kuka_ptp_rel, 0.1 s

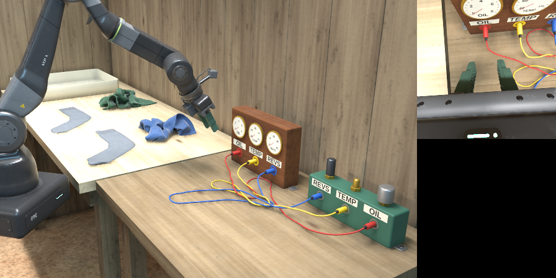R joints -36 36 85 11 30 -19, 570 319 1019, 35 37 -86, 73 -69 0, 34. Torso joints 490. Base. Camera 923 -1043 1474, -24 91 -34, 97 26 0

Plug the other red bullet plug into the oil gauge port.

PTP_REL {A1 0.11, A2 -0.67, A3 0.56, A4 0.07, A5 0.13, A6 -0.15}
